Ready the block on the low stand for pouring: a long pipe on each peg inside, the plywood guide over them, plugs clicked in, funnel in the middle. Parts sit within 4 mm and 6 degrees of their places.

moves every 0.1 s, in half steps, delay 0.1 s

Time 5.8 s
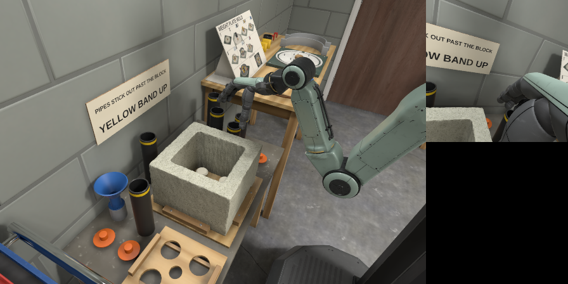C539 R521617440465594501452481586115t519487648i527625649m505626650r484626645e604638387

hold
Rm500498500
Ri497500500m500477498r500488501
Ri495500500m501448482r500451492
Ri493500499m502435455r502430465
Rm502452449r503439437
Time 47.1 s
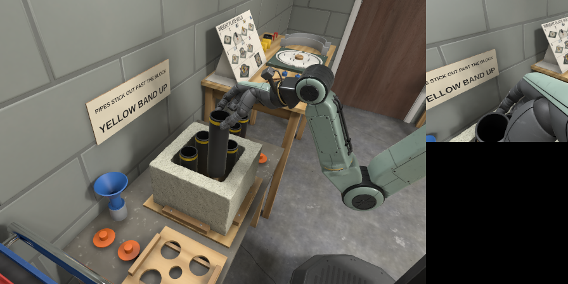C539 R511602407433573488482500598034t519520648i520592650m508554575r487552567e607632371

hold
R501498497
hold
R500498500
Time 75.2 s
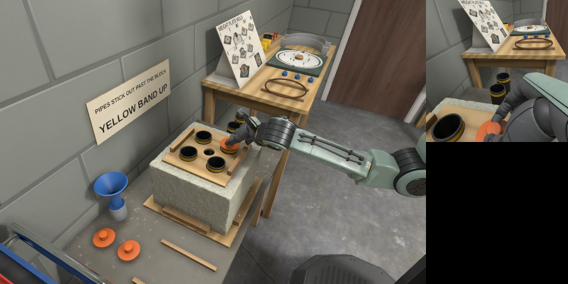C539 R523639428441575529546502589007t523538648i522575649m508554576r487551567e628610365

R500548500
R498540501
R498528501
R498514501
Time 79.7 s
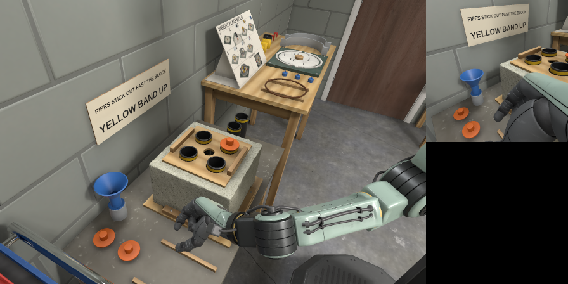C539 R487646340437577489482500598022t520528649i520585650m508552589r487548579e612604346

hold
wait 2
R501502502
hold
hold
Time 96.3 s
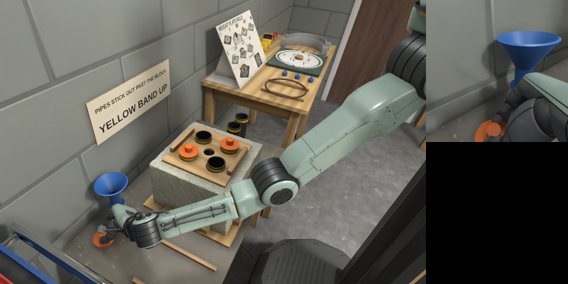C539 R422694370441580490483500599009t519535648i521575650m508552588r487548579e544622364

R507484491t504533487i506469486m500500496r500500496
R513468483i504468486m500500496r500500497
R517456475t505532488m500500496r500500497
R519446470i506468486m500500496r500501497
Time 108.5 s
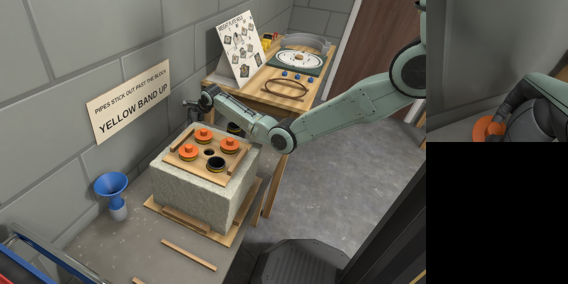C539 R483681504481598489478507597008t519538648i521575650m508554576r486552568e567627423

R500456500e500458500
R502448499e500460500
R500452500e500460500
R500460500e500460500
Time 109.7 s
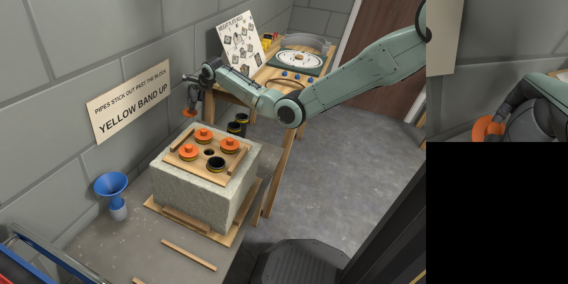C539 R483652504481598489478507597008t521538648i521575650m508554576r486552567e567601423

R500458500e500460500
R500466500e500460500
R500476500e500462500
hold
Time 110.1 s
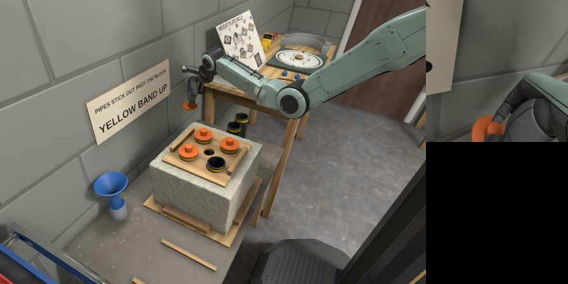C539 R483646504481598489478507597008t521538648i521575650m508554576r486552567e567592423

hold
hold
hold
hold
R502482489
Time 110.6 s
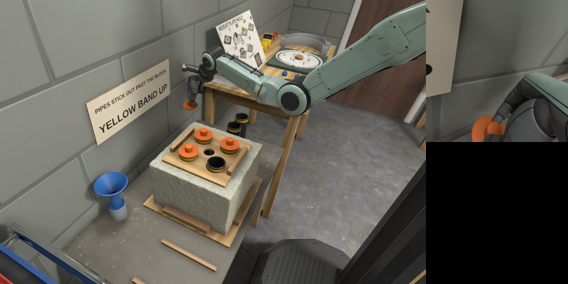C539 R483646504481598489478507597008t521538648i521575650m508554576r486552567e567591423

R506466475
R512454451502496499500
R518450430500494500500
R521448416500492500500
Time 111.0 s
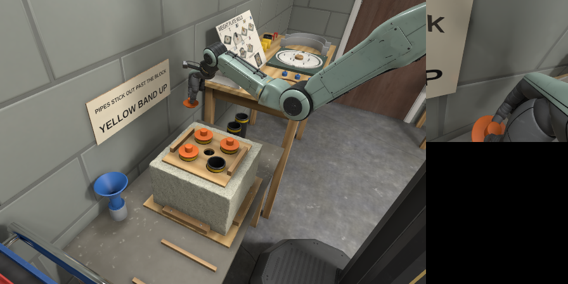C539 R485637494481598490476506597008t521538648i521575650m508554576r486552567e571597416

R522450412500488500500
R522456407499486498500
R524460407497486499500
R525466404498486501500
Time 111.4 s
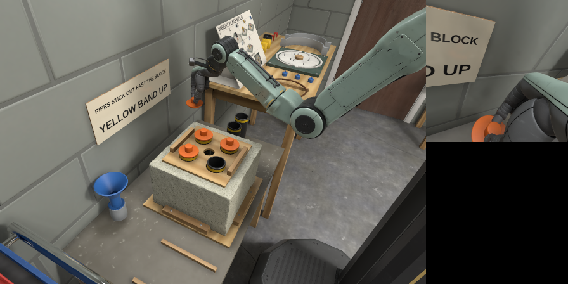C539 R490628477482598489469505595008t521538648i521575650m508554576r486552567e578603406

R527474401499486498500
R528480399499486498500
R528486399497486499500
R528494399497486499500
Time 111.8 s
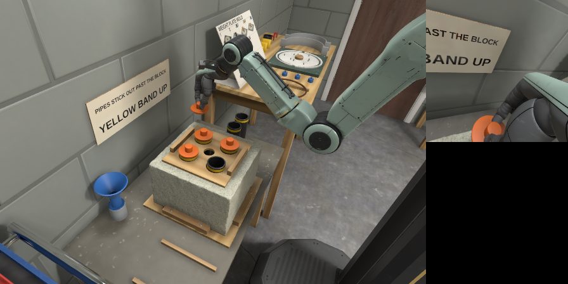C539 R496622455483598488460504591008t521538648i521575650m508554576r486552567e587608395

R527500397497486499500
R527508397498486501500t503533487
R528514399498488501500
R528520401499490498500
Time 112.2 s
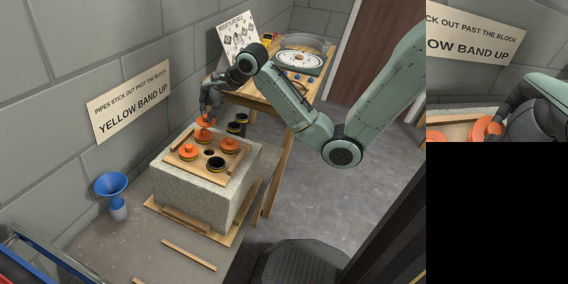C539 R503623430484598486450504587008t520538648i521575650m508554576r486552567e599611386

R527524403499490498500
R525528410498492501500
R523528420
R516524443
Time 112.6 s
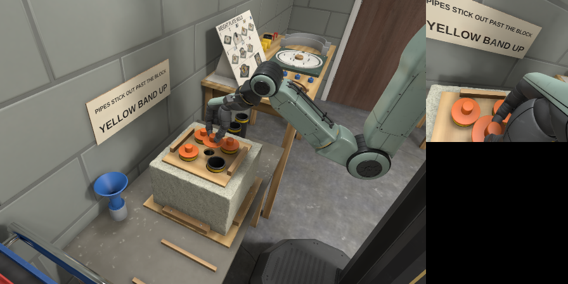C539 R509629411484598486446504584008t520538648i521575650m508554576r486552567e612612380

R509520467
R504512486497498499500
R501504497
hold
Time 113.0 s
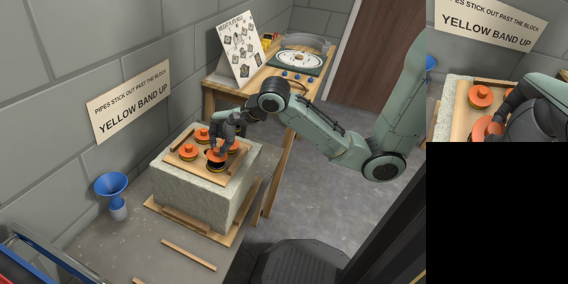C539 R510631406485598485445504584008t520538648i521575650m508554576r486552567e615612380

hold
R500514500
R502530499498500501500
R502536499
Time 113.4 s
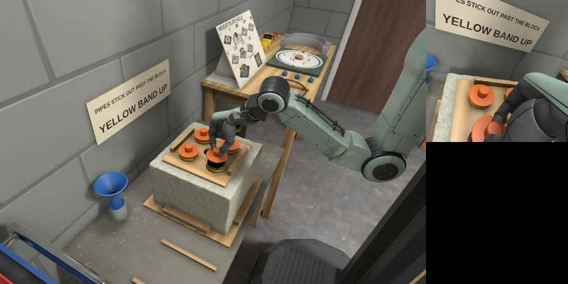C539 R510635406485598484445505584008t520538648i521575650m508554576r486552567e617612379

R500532500
R500530500
R502530499
R502542499
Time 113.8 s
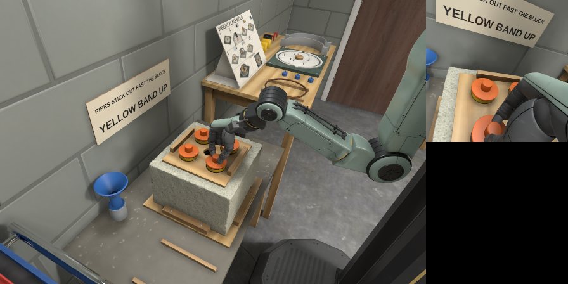C539 R510639406483597484445504583008t520537648i521575650m508554576r486552567e619612379

R502550499
R502548499499500496500
R501544497
R501532497
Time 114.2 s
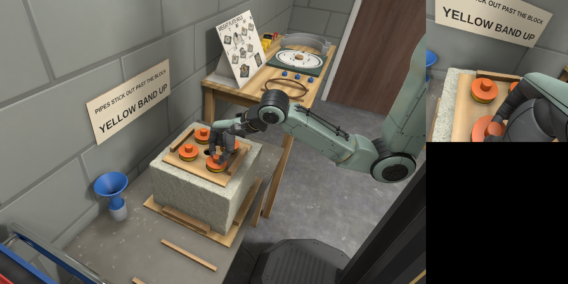C539 R510639406481597484445503583009t521536648i521573649m508554576r486552567e620612379

R501518497
R501506497
R501496497t502527491i504476491
R501496497t501509498i502491498
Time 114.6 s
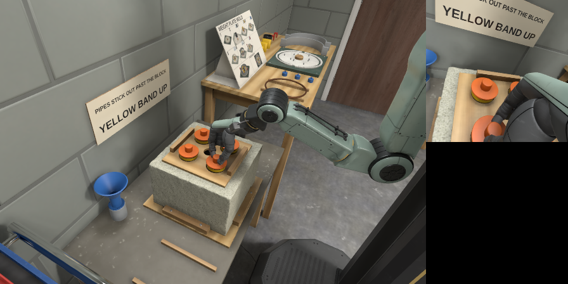C539 R510639406484597484445505583009t520536648i521573649m508554576r486552567e619612379

R502496499t501500500i500499500
Rt501499500i500500499
Ri500500499
Rt500500499i500500499
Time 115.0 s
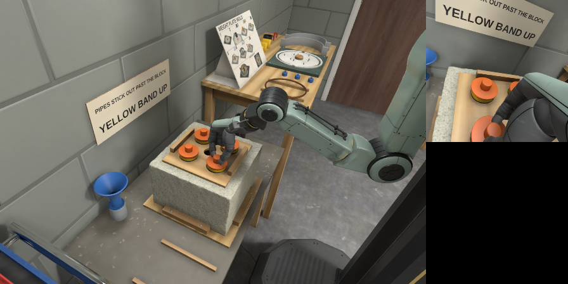C539 R510639406484597484445505583013t520533649i521576649m508554576r486552567e619612379

Rt500498500i499502500
Rt500497499i499503500
hold
Ri500501500
Rt500499500m500499503r500499502
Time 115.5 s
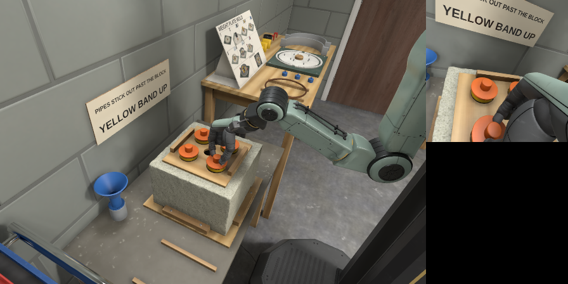C539 R510638406484597484445505583017t520531648i520578649m508554576r486552567e619612379

Rt500500501i500501501m500498508r501498507
Ri500502501m500497506r501497508
R500498500t499497501i499505501m500499507r501498508
R500480500t500494500i499508500m500501505r500499506
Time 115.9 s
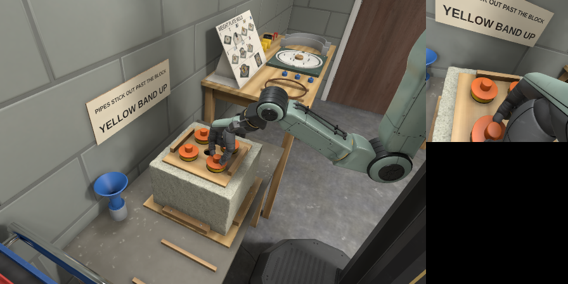C539 R510638406484597484445505583017t520530649i520581650m508551583r487549575e619612379

R501460502t500491500i499510500m500501505
R492444503t500489500i500511500
R478434504500502500500t500489500i500511500m500500503r500500501
R454442502t500488500i500512500
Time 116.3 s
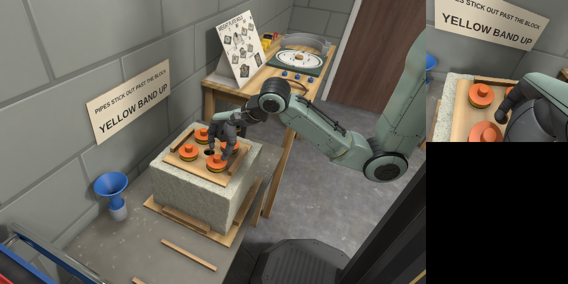C539 R509629407484597484445505584034t520520649i520592650m508552588r487548579e612612380

R434460498499504503500t500488500i500511500r500500501
R422476496499506504500t500488500i500511500
R419486493499506504500t500489500i500511500
R419498493498508507500t500489500i500511500
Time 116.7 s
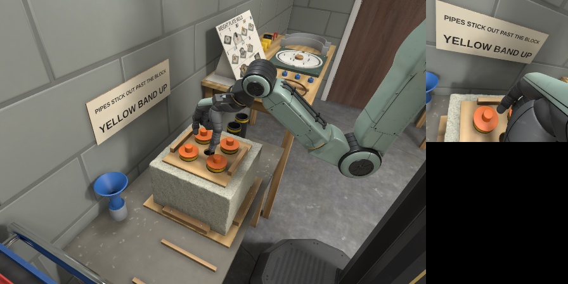C539 R494621406481597484448504586055t520505649i520607650m508552589r487548580e594611382

R419508493499510509500t500489500i500511500
R422520489499510509500t500489500i500510499
R424528489499512509500t500491499i500508498
R427536486498514511500t500494499
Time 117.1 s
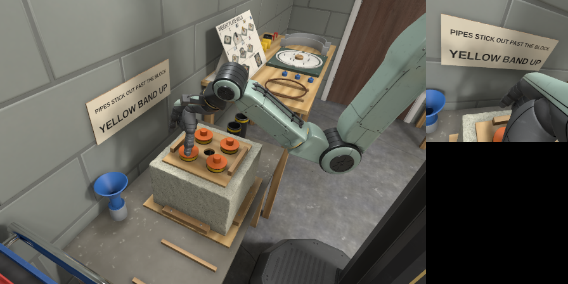C539 R476623404475596485455503589076t520492648i520621650m508552589r487548580e583608382

R430542487498514513500i500503499
R431544486498514513500
R431542486498516513500
R431542486496516514500
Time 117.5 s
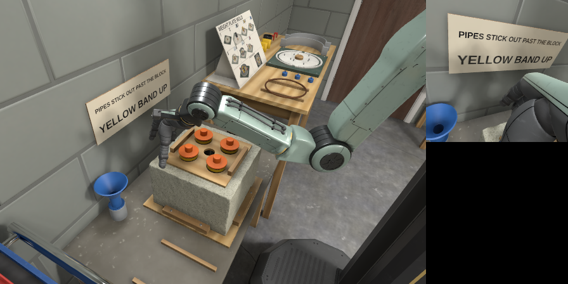C539 R458633401465593487466501594082t519487648i519624649m508552589r487548580e575605380

R431544486496516514500
R431544486498516513500
R431542486498516513500
R433542485498514511500
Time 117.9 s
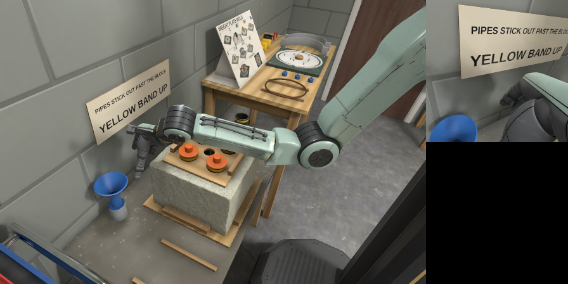C539 R444641398456589489476500597082t519487648i520624649m508552589r487548580e564600378

R436540487498510507500
R445534490499504504500
R459526493499502504500
R480516497
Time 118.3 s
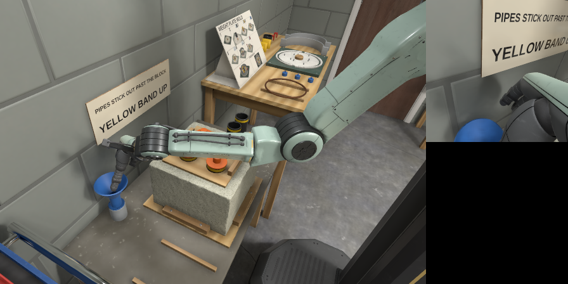C539 R430649396451587491482500598082t519487648i520624649m508552589r487548580e552593376

hold
hold
hold
R496516501
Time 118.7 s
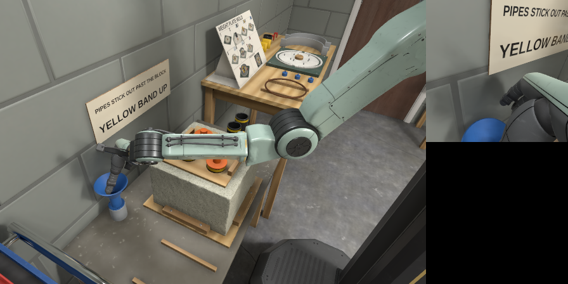C539 R429650395451586491483500598082t519487648i520624649m508552589r487548580e551592376

R494534500
R491538499
R493536498
R496532499
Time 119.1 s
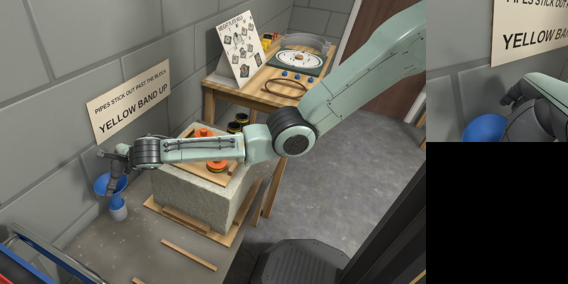C539 R427658395451586491482500598082t519487648i520624649m508552589r487548580e548590376

R496526499
R498514501
hold
hold
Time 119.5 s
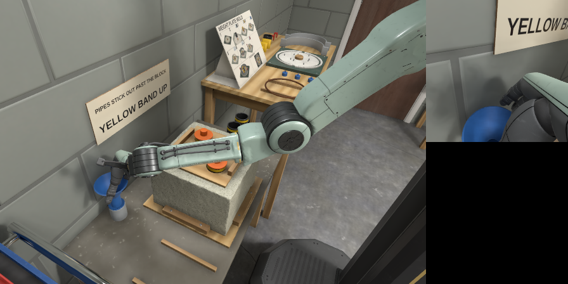C539 R426661395450586491482500598082t519487648i520624649m508552589r487548580e546588376

Rt500503501i500496501
Rt500506501i500493501
Rt500510501i500491501
Rt500511500i500493499
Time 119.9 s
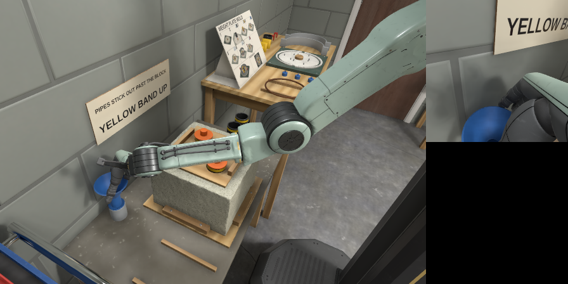C539 R427661395451586491483500598071t520493649i520613652m508552589r487548580e546588376

Rt500502501i500505499
Rt500504502i500501500m500500498r500500498
Rt500507503i500494502m500500496r500500496
Rt500512501i500489502
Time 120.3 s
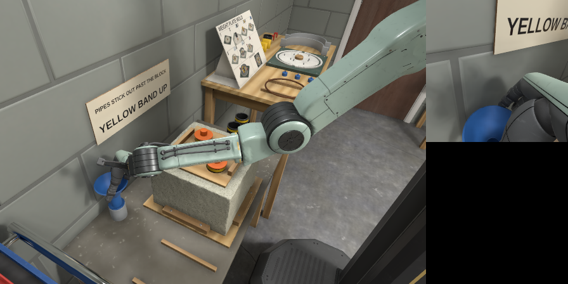C539 R427661395450586491483500598068t520497650i520616651m508553588r487548578e546588376

Rm500500496r500500496
Rt500511500m500500496r500500497
R500490500m500500496r500500497
R500472500t500509501m500500496r500500497
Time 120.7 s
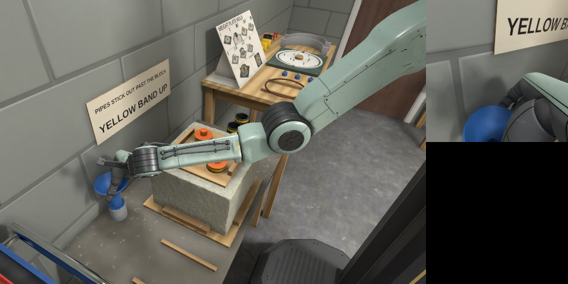C539 R427660395451586491483500598066t520499649i519615651m508553582r487548574e546588376

R500458500m500500496r500501497
R502450499
R509446501m500500497r500501497
R522440503
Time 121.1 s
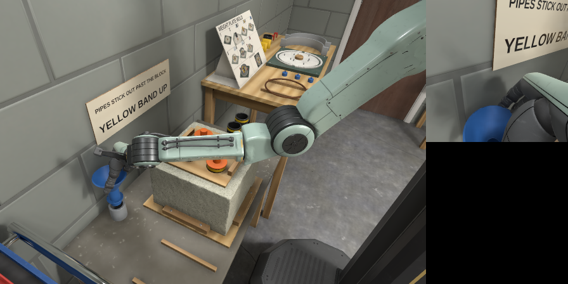C539 R428648395450586491483500598066t519499649i519615651m508553578r487550570e550591376

R537434504500502500500m500501498r500501498
R546428503500504500500
R550424503500504500500m500501499r500502499
R558422507499506498500
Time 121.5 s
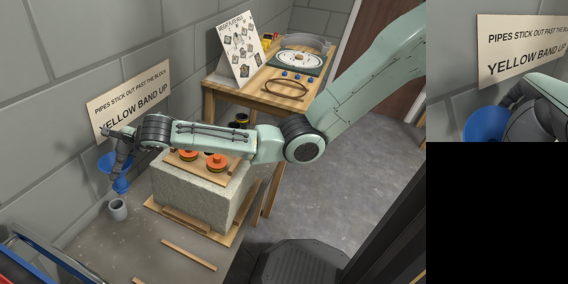C539 R437634396450586492485500599066t519499649i519615651m508554576r487551568e559598377

R563422511499508498500
R569426516502508499500
R572430519502510499500
R576434522500510500500
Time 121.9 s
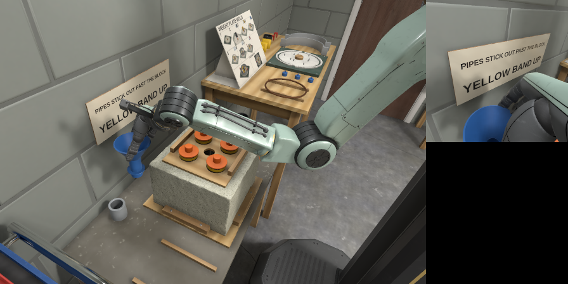C539 R454615400450586496492500600067t519499649i519615651m508554576r487552568e567602377

R580440527499510498500
R584448534499510498500
R585454538502510499500
R588462539502510499500
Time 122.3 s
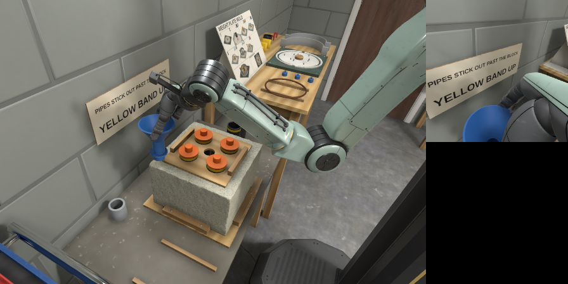C539 R470605406449586499498500600067t519499649i519615651m508554576r487552568e575606379

R589468543499510498500
R591474546499510498500
R589482547501510497500
R587496548502508499500
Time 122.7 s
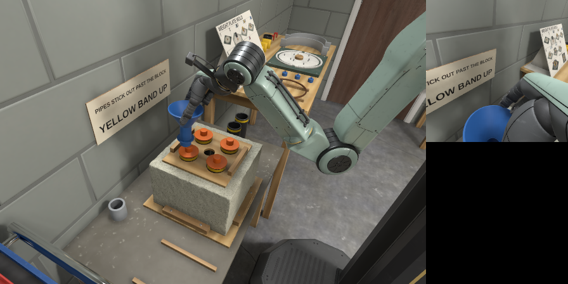C539 R493599417450586502505500600067t519499649i519615651m508554576r487552568e586609381

R577512545502506499500
R558536532499506498500
R539554520
R519556512502502499500
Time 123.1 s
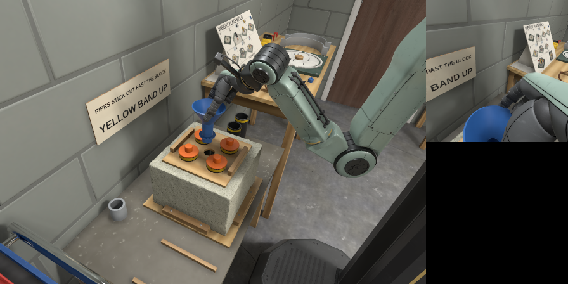C539 R504606423450587503508501600067t519499649i519615651m508554576r487552568e600612382

R506544504
R502522499
R500506500
hold
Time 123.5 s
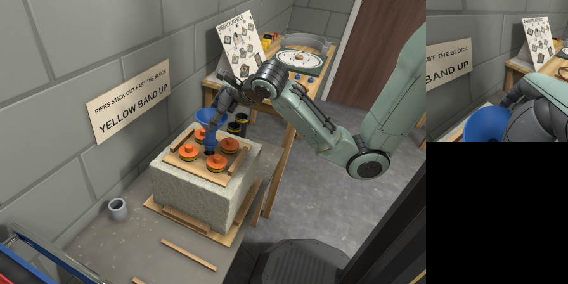C539 R505612424450587504508500600067t519499649i519615651m508554576r487552568e605612381

hold
R499510498502500499500
R499522496504500499500
R499528498
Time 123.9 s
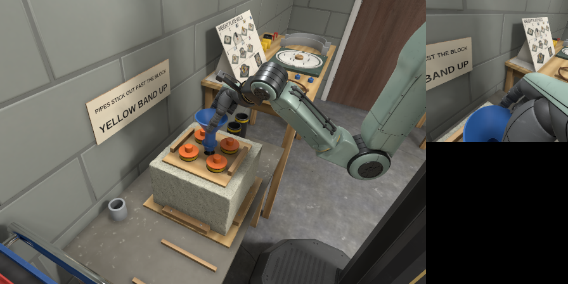C539 R504615423451587506508498600067t519499649i519615651m508554576r487552568e607612381

R500526500
R500524500
R500522500
R500520500
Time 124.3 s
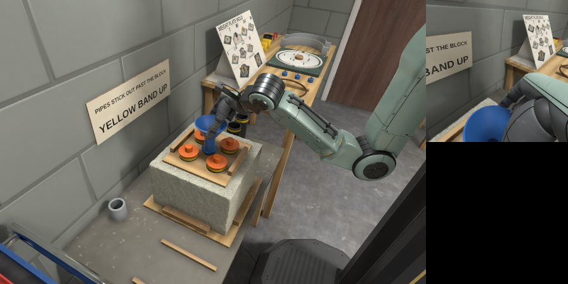C539 R504620424451587506508498600067t519499649i519615651m508554576r487552568e610612380

R500516500
R500510500
hold
hold
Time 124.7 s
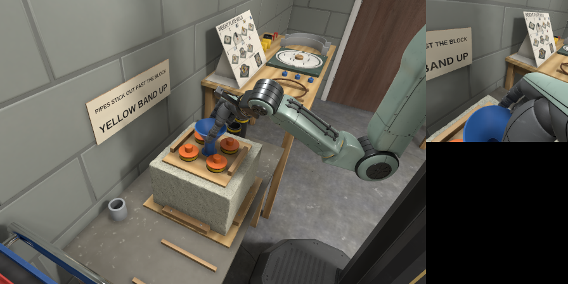C539 R504623423451587506508498600070t519497649i519617651m508554576r487552568e611612380

Rt500505501i500496501
Rt499500500i500499500
Rt500499500i500501500
Rt500499500
Rt500499500i500501500
Rt500499500
Rt500498500i500501499
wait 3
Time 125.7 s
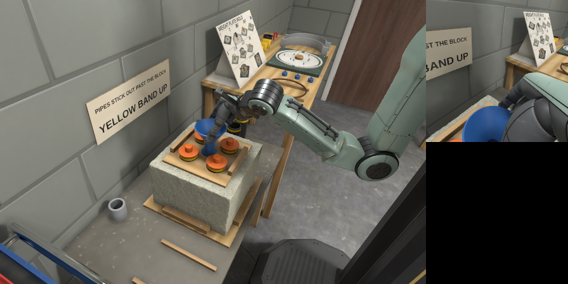C539 R504623424451587506508498600071t519494649i519614651m508554576r487552568e611612380

R502490499t500499500i500507498
R506472500t500495499i500511497m500499506r500498505
R510454499t500494499i500512497m500498509r500499506
R514444497i500508498m500498509r500499506
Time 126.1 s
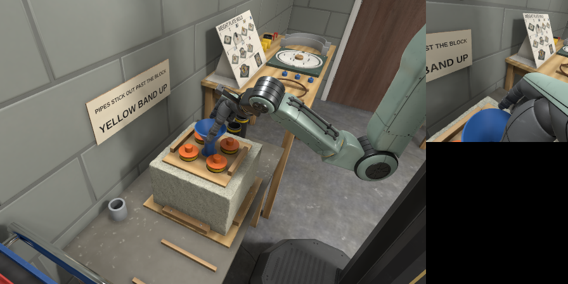C539 R505618423451587506508498600077t519490648i519620650m508553579r487551570e609612380

R521440493m500500507r500499506
R528438490499500498500m500501505r500498505
R529444487t500499500r500498505
R528458488
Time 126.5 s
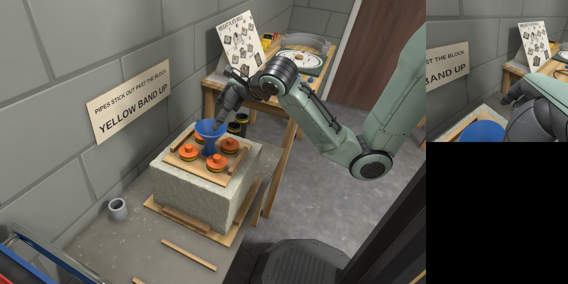C539 R511604421451587506508498600082t519487647i519625648m508553589r487548578e606612381

R519474493
R508490497
hold
hold
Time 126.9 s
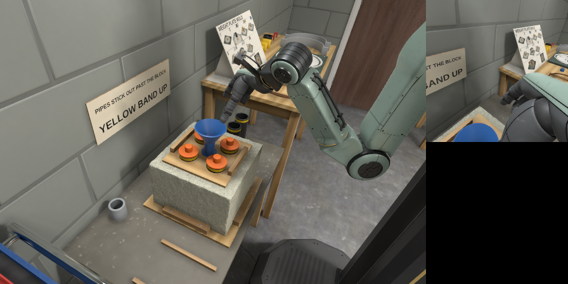C539 R514600420451587506508498600083t519487647i519625648m508553589r487548580e605612381

hold
hold
hold
hold
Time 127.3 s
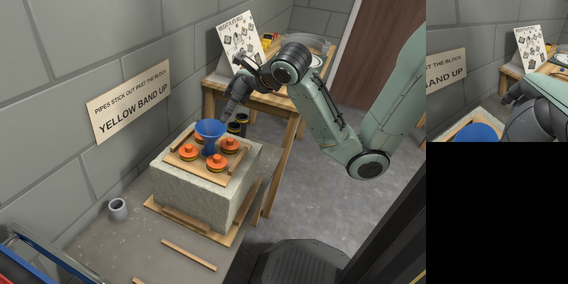C539 R514600420451587506508498600083t519487647i519625648m508553589r487548580e605612381

hold
hold
hold
hold
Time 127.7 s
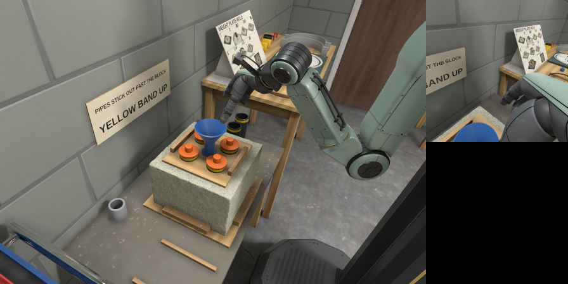C539 R514600420451587506508498600083t519487647i519625648m508553589r487548580e605612381

done
